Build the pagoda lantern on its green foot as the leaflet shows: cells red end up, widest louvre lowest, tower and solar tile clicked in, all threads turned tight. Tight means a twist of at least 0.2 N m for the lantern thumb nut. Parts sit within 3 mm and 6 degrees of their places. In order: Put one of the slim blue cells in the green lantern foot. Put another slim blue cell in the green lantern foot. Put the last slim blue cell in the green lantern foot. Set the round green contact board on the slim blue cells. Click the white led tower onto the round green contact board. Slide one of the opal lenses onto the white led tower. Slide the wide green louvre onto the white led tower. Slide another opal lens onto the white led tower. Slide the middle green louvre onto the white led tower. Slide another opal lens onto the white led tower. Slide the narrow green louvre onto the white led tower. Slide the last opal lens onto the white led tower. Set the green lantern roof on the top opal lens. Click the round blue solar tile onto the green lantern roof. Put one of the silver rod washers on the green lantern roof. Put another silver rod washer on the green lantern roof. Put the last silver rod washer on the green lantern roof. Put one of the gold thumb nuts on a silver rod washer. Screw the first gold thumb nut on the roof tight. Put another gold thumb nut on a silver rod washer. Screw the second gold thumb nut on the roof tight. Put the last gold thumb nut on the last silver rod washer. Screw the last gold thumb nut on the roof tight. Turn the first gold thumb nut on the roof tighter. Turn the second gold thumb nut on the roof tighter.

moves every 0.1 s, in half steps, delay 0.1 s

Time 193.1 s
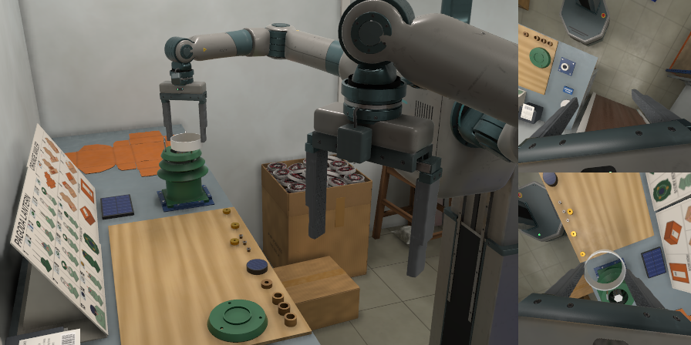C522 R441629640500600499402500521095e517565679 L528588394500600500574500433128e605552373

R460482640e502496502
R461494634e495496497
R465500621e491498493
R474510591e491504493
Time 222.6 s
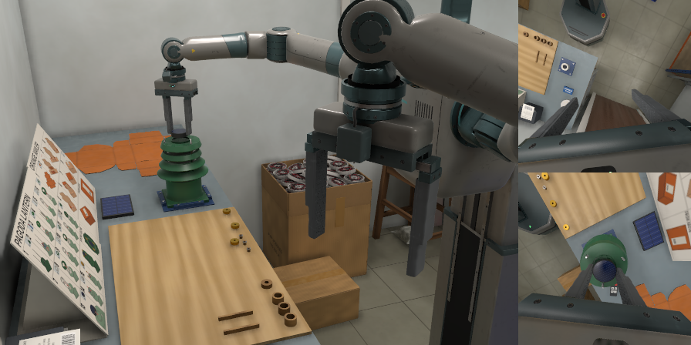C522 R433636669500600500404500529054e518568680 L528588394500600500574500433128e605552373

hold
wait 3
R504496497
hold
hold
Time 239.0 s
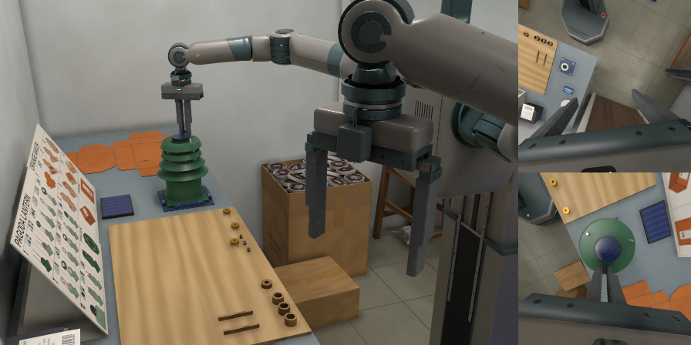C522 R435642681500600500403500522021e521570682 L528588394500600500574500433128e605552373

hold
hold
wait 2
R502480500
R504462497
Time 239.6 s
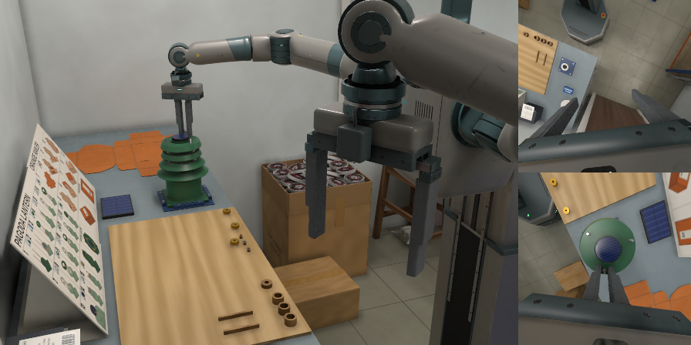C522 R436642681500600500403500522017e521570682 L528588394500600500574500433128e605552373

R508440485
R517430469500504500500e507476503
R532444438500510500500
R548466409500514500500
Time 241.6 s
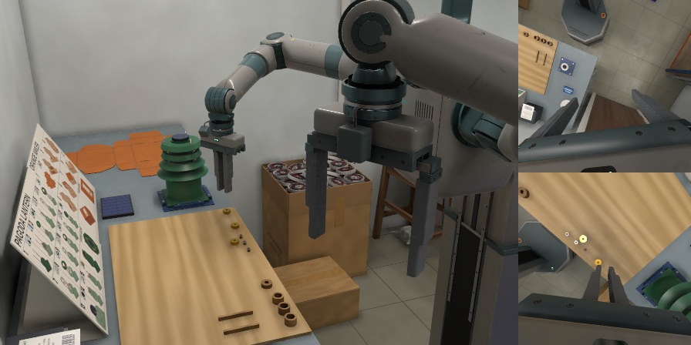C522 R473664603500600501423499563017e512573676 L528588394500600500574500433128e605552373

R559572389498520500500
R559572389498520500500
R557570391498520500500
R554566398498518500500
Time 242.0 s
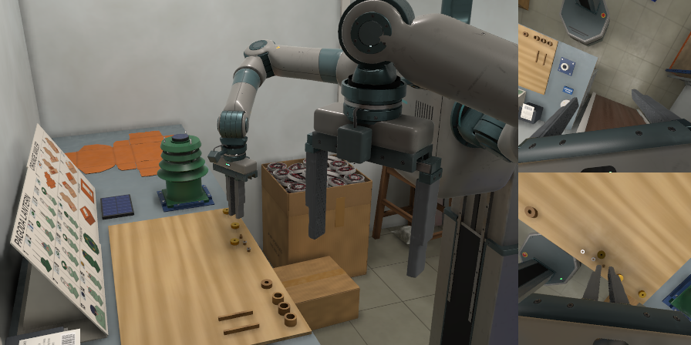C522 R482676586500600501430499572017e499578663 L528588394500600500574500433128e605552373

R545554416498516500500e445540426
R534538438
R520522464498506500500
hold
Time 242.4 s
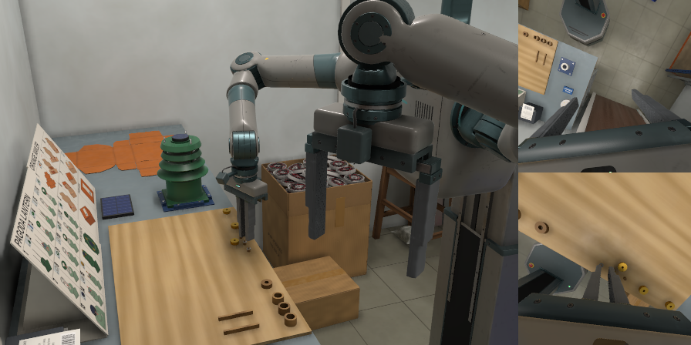C522 R488683574500600500435499576017e492584653 L528588394500600500574500433128e605552373

hold
hold
hold
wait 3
R501500504
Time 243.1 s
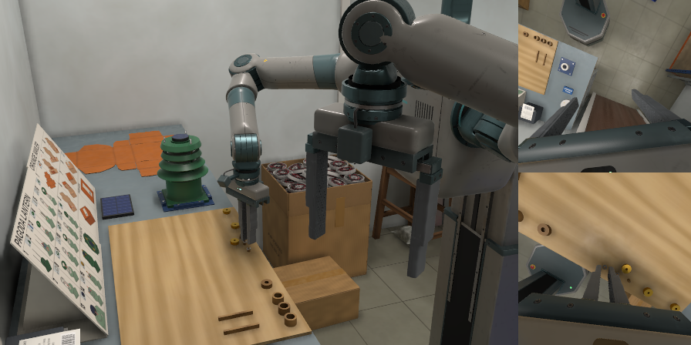C522 R488684573500600500436500577017e492585652 L528588394500600500574500433128e605552373

hold
hold
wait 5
R502512502
R502526502
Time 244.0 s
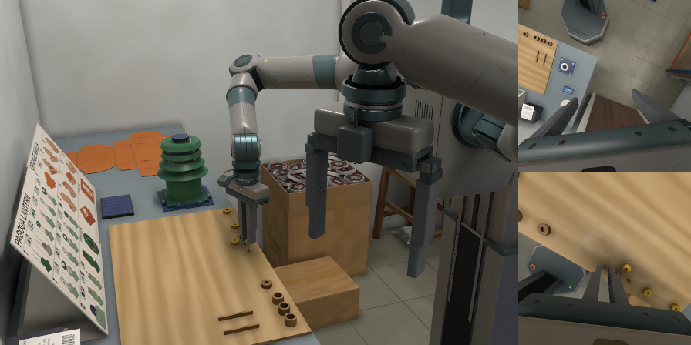C522 R488684573500600500436500577017e492585652 L528588394500600500574500433128e605552373

R502536502
R502536500500500498500
R502526500
hold
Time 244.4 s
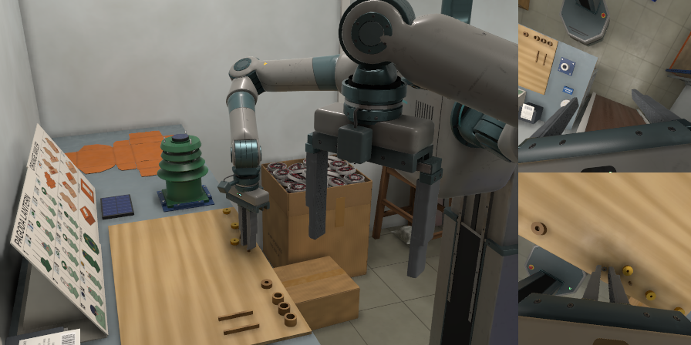C522 R488689573500600500436500577017e492587652 L528588394500600500574500433128e605552373

hold
hold
R502498502500500502495
hold
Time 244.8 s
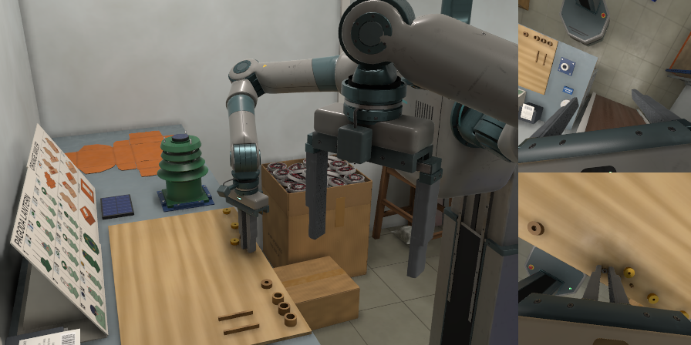C522 R488690573500600500436500577015e492589651 L528588394500600500574500433128e605552373

hold
hold
hold
R502500502500500500497
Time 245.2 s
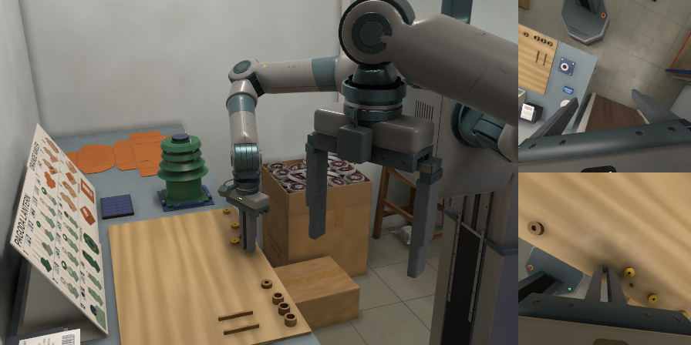C522 R489690573500600500436500577012e491589651 L528588394500600500574500433128e605552373

hold
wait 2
R500482502
R500464502
R499450504500502500500
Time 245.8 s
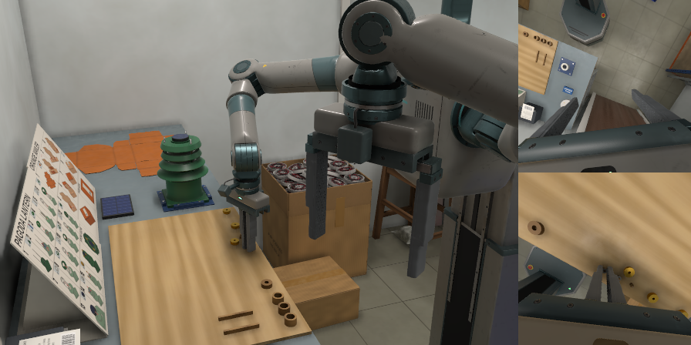C522 R489688573500600500436500577011e492588652 L528588394500600500574500433128e605552373

R496444513500506500500e507466517
R485444533500516500500e517460532
R473442555500526500500
R460438577500538500500
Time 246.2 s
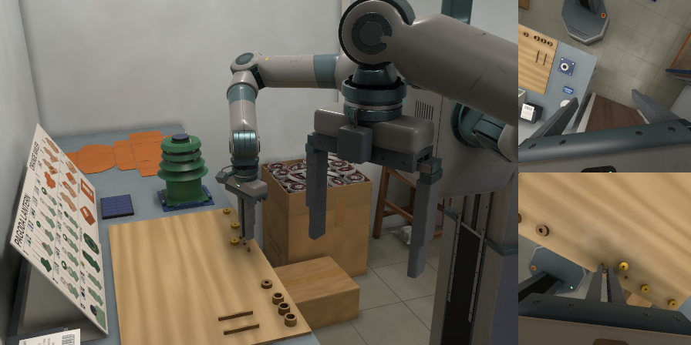C522 R487681576500600500439500580011e493584654 L528588394500600500574500433128e605552373

R450434593500546500500
R446432604500550500500
R445432608500550500500
R444430606500550500500e566470568
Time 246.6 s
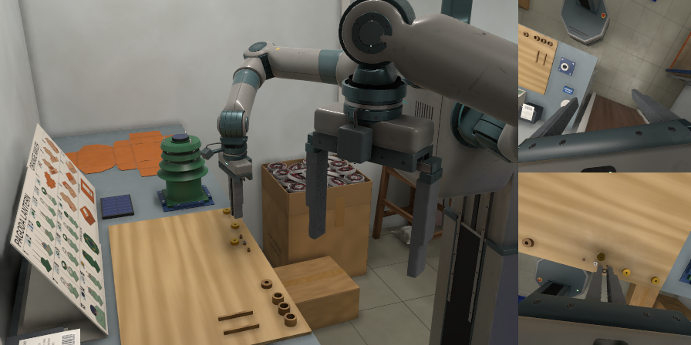C522 R479671590500600500461500592011e502578666 L528588394499600500574500433128e605552373

R443430607500552500500e564472556
R443430607500552500500e561474551
R443430609502552500500
R445430608502552500500
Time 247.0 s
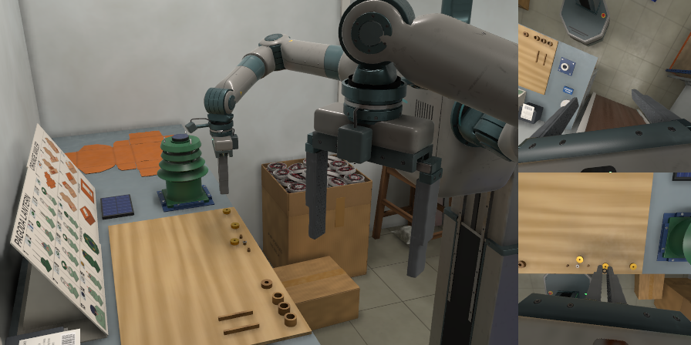C522 R469658610500600499492501600011e516572679 L528588394500600500574500433128e605552373

R444428606502552500500
R445430608500552500500
R444430606500552500500
R444430606502552500500
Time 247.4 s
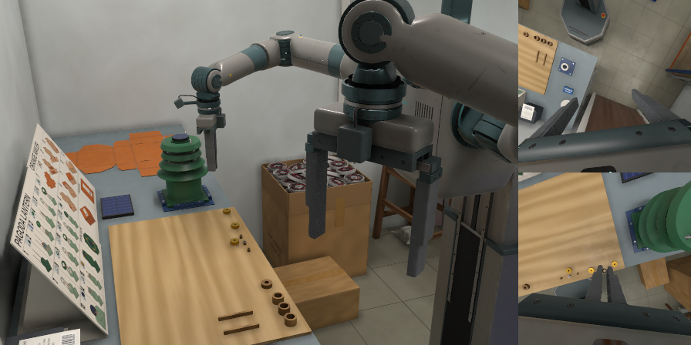C522 R461649625500600499517501599011e522571683 L528588394500600500574500433128e605552373

R444430606502552500500
R444432606502552500500e507482503
R444434606502552502500
R446448606502548502500
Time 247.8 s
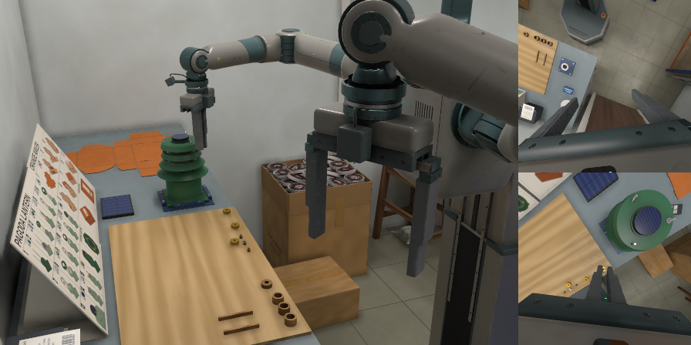C522 R450636644501600499548500588011e525569685 L528588394500600500574500433128e605552373

R449462599502544502500
R458480580502536502500
R469492558502526500500
R483500533
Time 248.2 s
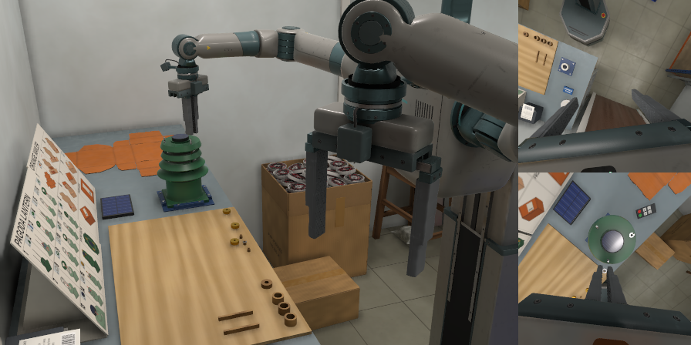C522 R443632658500600499566500575011e524568684 L528588394500600500574500433128e605552373

hold
R501500506502502502500
R502498502
hold
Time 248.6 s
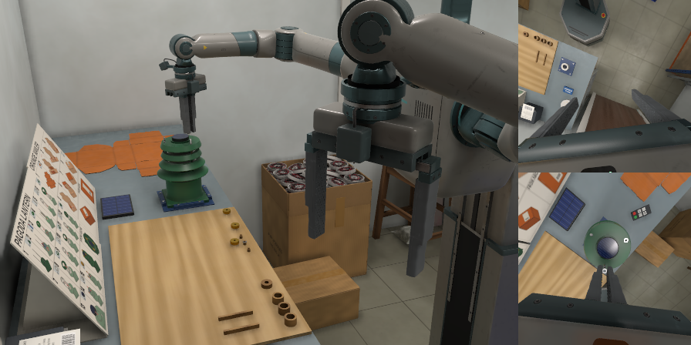C522 R442632660500600500568500573011e524568684 L528588394500600500574500433128e605552373

hold
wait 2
R504498497
hold
hold
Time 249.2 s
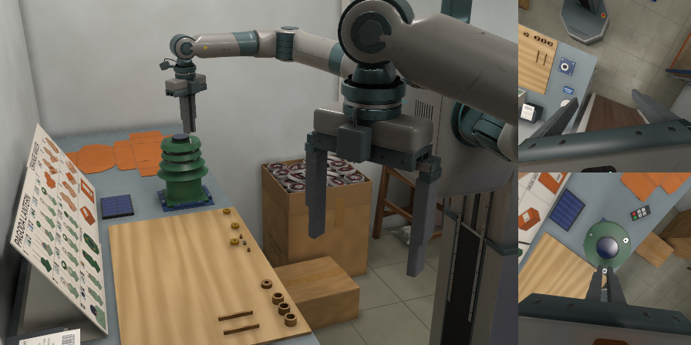C522 R442632660500600500568500573011e524568684 L528588394500600500574500433128e605552373

hold
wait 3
R502508500
R502520500
R502526500498500500500
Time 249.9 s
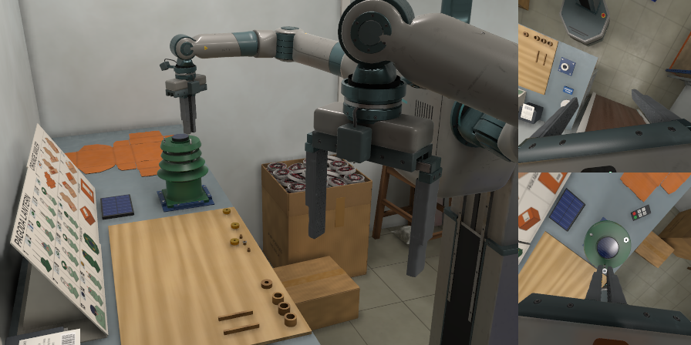C522 R442633660500600500568500573011e524568684 L528588394500600500574500433128e605552373

R502526502
R502522502
R502518500
R502516500
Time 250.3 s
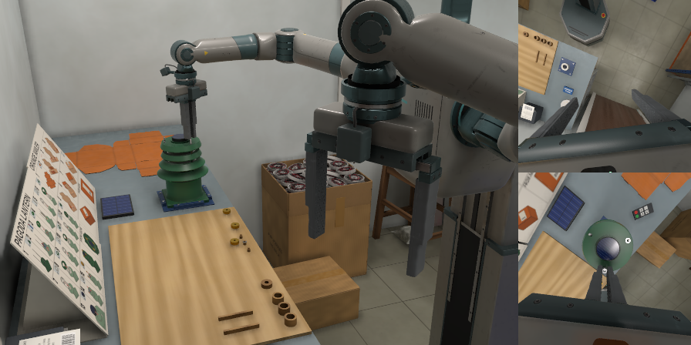C522 R442638660500600499568500573011e524569684 L528588394500600500574500433128e605552373

R502516500
R502518500
R502518500
R502514500
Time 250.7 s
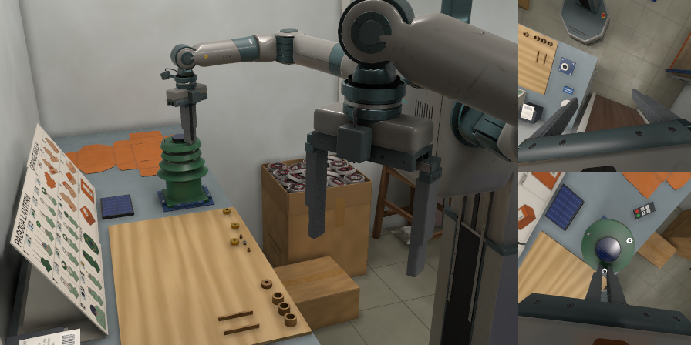C522 R442641660500600499568500573011e524570684 L528588394500600500574500433128e605552373

hold
hold
hold
hold
R502498500500500500506
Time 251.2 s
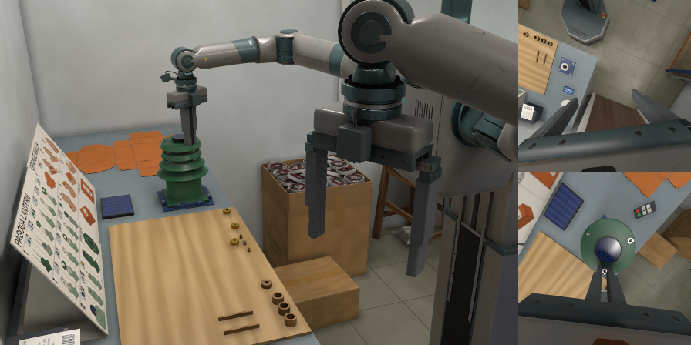C522 R442642660500600499568500573011e524570684 L528588394500600500574500433128e605552373

hold
hold
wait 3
R504478499
R504458497
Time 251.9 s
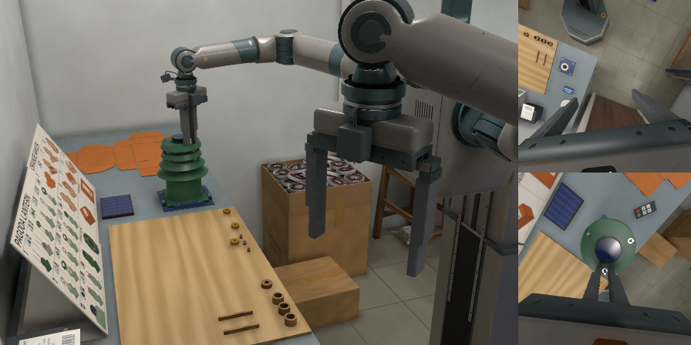C522 R442642660500600499568500573017e524570684 L528588394500600500574500433128e605552373

R510438486500498502500
R519434470500494500500
R537458441500486500500e504484501
R551494415500480500500
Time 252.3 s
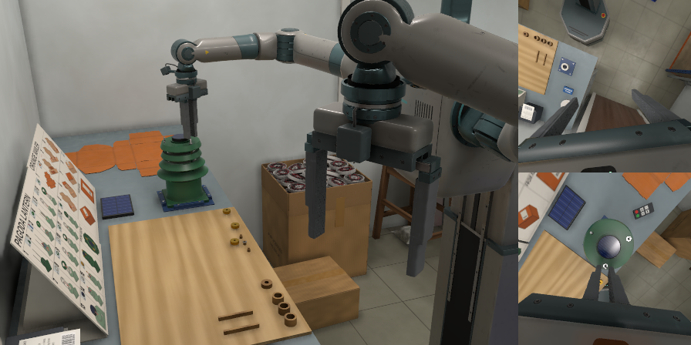C522 R443635658500600500567501574017e525569685 L528588394500600500574500433128e605552373

R562534397500476500500
R567560390500474500500
R567574390500474498500
R567582390500472498500
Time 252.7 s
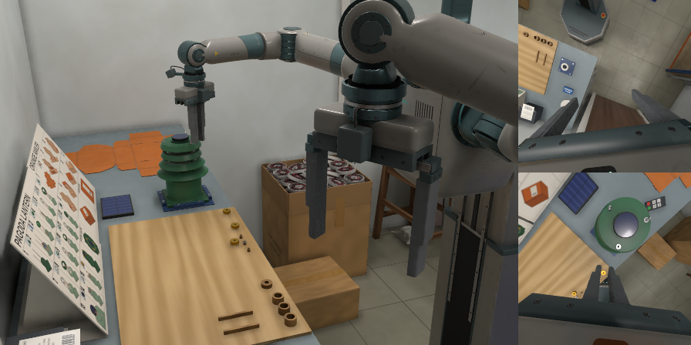C522 R451637643499600500558500581017e526569685 L528588394500600500574500433128e605552373

R567584390498472498500
R567586390498472498500
R567584390498472500500e464512476
R567584392498472500500e452510465
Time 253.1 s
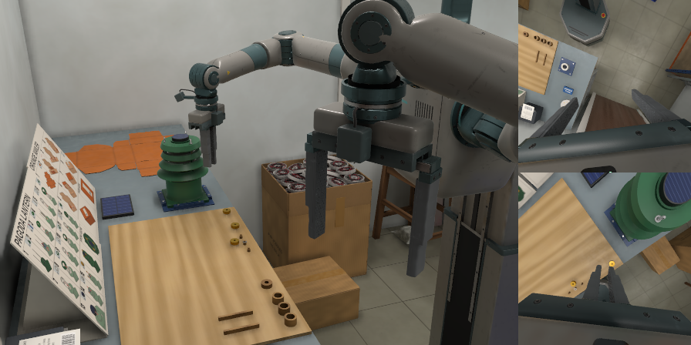C522 R461650626500600501545499589017e523572683 L528588394500600500574500433128e605552373

R565584392498474500500e445514460
R565584392498474498500
R565584392498474498500
R565584392498472500500
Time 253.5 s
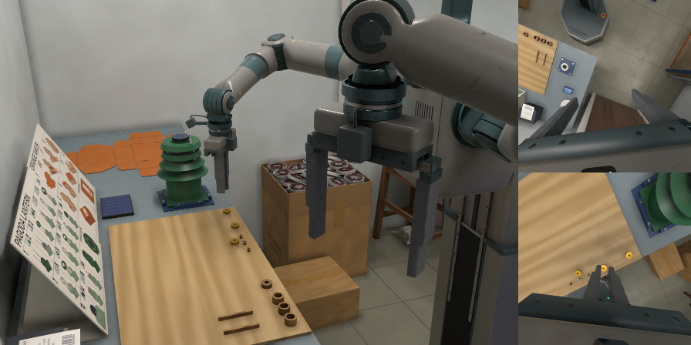C522 R472666606500600501529499596017e512575675 L528588394500600500574500433128e605552373

R566582394498472500500
R562578399498474500500e429538425
R551564417498480500500
R539546439498484500500
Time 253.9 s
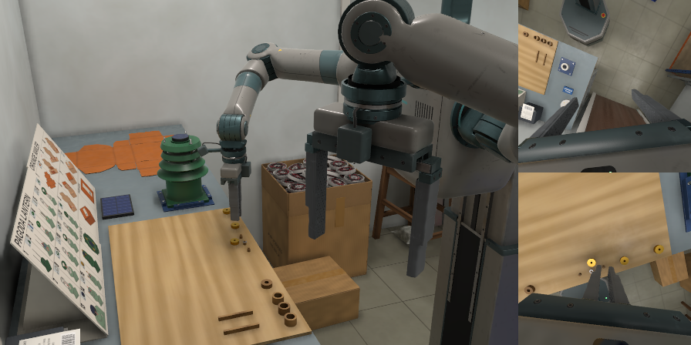C522 R482679589500600501515499599017e501581664 L528588394500600500574500433128e605552373

R523526466
hold
R505504495
hold
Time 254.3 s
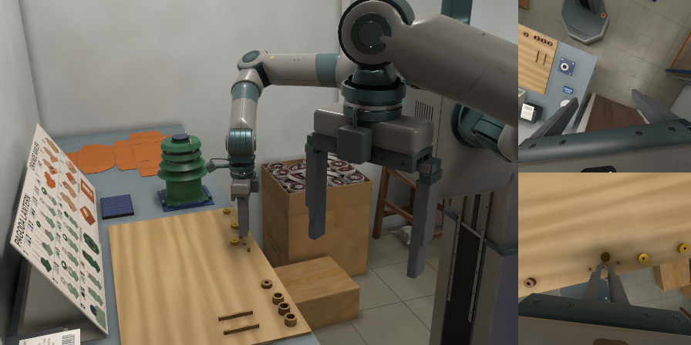C522 R486684583500600500509500600017e498583661 L528588394500600500574500433128e605552373

hold
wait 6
R501498504
hold
hold
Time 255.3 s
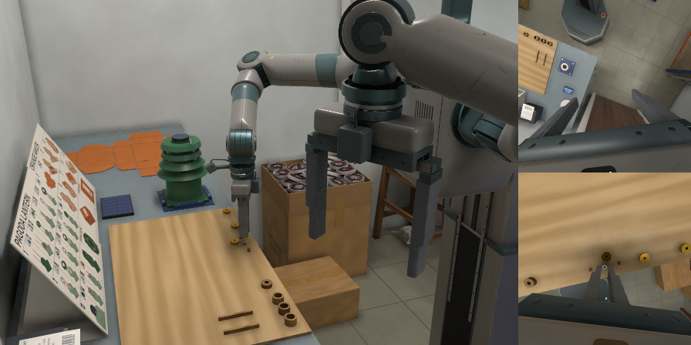C522 R486684583500600500509500600017e498583661 L528588394500600500574500433128e605552373

hold
hold
R502512500
R502526500
R502536500
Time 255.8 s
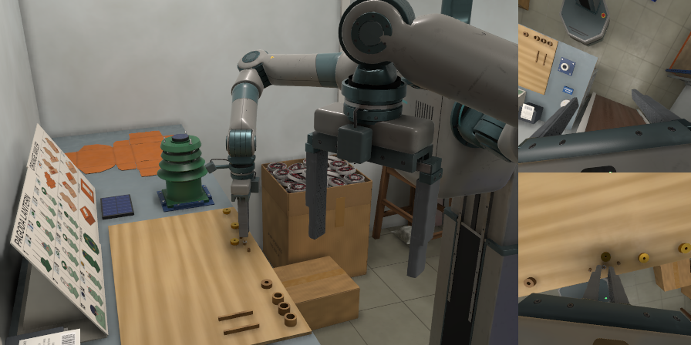C522 R486685583500600500509500600017e498584661 L528588394500600500574500433128e605552373

R502536502
R502526502
hold
hold
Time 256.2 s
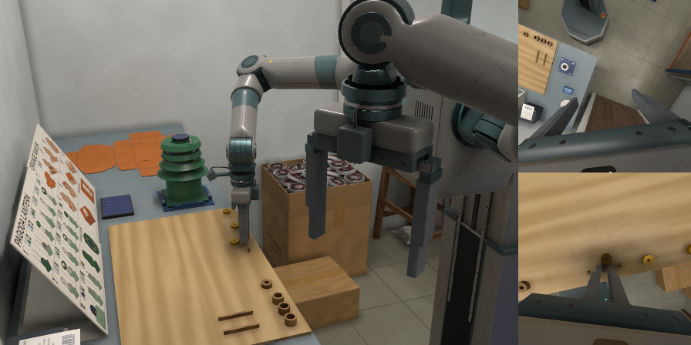C522 R486690583500600500509500600017e497587660 L528588394500600500574500433128e605552373

hold
R500500502500500500495
hold
hold
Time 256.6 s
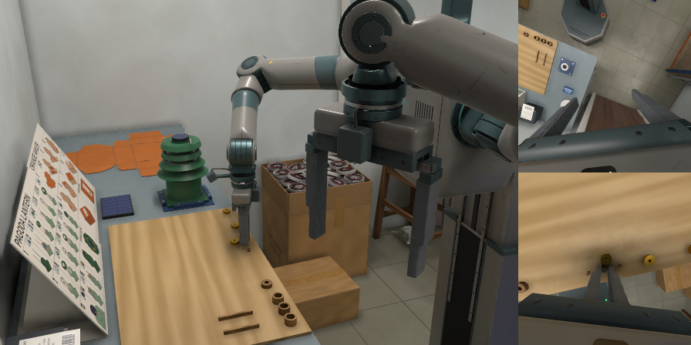C522 R486690583500600500509500600012e497587660 L528588394500600500574500433128e605552373

R502498500500500500497
hold
hold
hold
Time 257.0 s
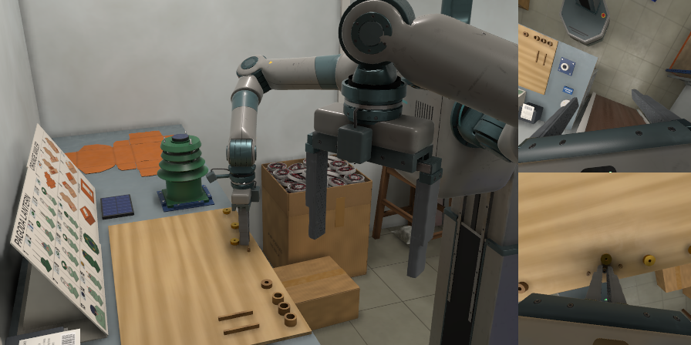C522 R486690583500600500509500600011e497587659 L528588394500600500574500433128e605552373

R500482502
R500466502
R499450504
R494442513500498500500e509466515
